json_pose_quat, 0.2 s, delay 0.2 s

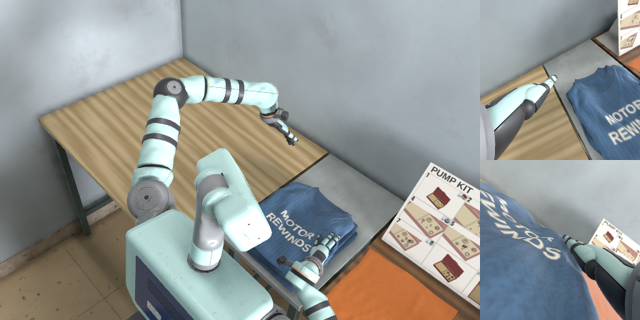R 478 -33 27, 39 21 -90, 92 0 40, 25, tips 46 87 63, 22 121 81, 4 128 85. L 561 243 236, -40 -35 -85, -89 -7 45, 24, tips 46 -87 63, 22 -119 84, 4 -128 86. Base. Camera -264 -387 1174, 52 50 -69, 73 -69 5
{"right": {"position": [0.478, -0.033, 0.027], "rotation": [0.069, 0.672, 0.704, 0.217], "gripper": 0.025, "thumb": [0.046, 0.087, 0.063], "index": [0.022, 0.121, 0.081], "middle": [0.004, 0.128, 0.085]}, "left": {"position": [0.561, 0.243, 0.236], "rotation": [0.274, 0.729, -0.625, -0.041], "gripper": 0.024, "thumb": [0.046, -0.087, 0.063], "index": [0.022, -0.119, 0.084], "middle": [0.004, -0.128, 0.086]}, "base": [0.000, 0.000, 0.000]}

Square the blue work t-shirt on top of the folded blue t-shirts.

{"right": {"position": [0.478, -0.034, 0.017], "gripper": 0.024}, "left": {"position": [0.560, 0.243, 0.236], "index": [0.022, -0.121, 0.081]}}
